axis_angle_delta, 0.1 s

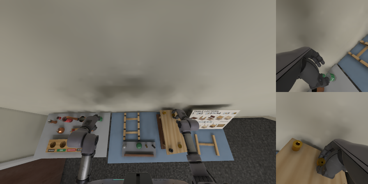R 360 -335 187, -2 26 -96, 98 -16 -7, 22, tips 14 29 124, 22 65 125, 5 66 125, -11 40 58, -27 38 54. L 271 306 351, -7 12 -99, -99 7 8, 42, tips 15 -19 124, 23 -75 126, 5 -75 125, -11 -40 66, -27 -37 59. Base. Head 0 67. Camera 218 0 1074, 39 0 -92, 0 -100 0

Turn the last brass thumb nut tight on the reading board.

right position: -0.2 0.0 -0.1; rotation: -0.04 0.26 -0.96 26.5; gripper: 0.7; thumb: 0.3 1.8 -0.6; index: -0.1 -1.2 -0.4; middle: 0.0 -1.1 -0.4; ring: 0.0 0.1 -0.1; little: 0.0 0.1 -0.1
left position: -0.1 0.0 0.0; gripper: 4.2; thumb: 0.0 0.0 0.0; index: 0.0 0.0 0.0; middle: 0.0 -0.1 0.1; ring: 0.0 0.0 0.0; little: 0.0 0.0 0.0
base: 0.0 0.0 0.0
head: 0.1 0.0
